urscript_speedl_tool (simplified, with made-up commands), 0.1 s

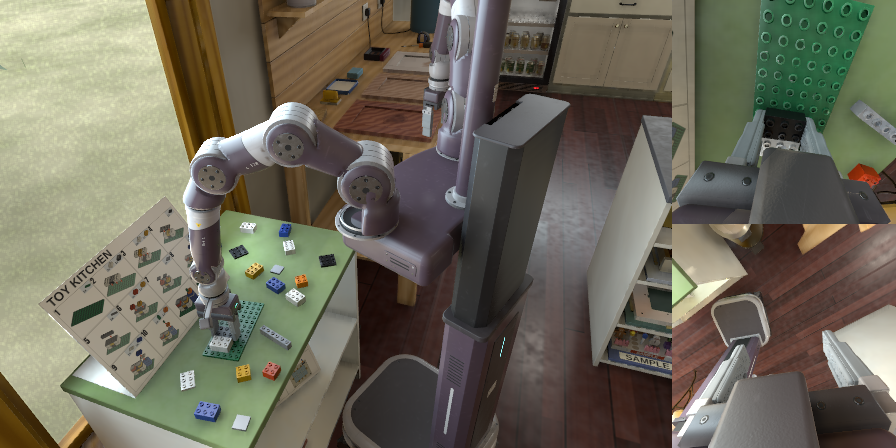R 279 640 1337, 0 100 0, 67 0 74, 94. L -328 922 788, 0 100 -1, 98 0 -22, 46. Base. Camera 945, -3 60 80, 100 5 0

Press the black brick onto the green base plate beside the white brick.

right: speedl(in_tool([0.000, 0.000, 0.000, 0.00, 0.00, 0.00]), a=5)
right: rq_move(0)
left: speedl(in_tool([0.000, 0.000, 0.000, 0.00, 0.00, 0.00]), a=5)
left: rq_move(157)
set_base([0.000, 0.000, 0.00])
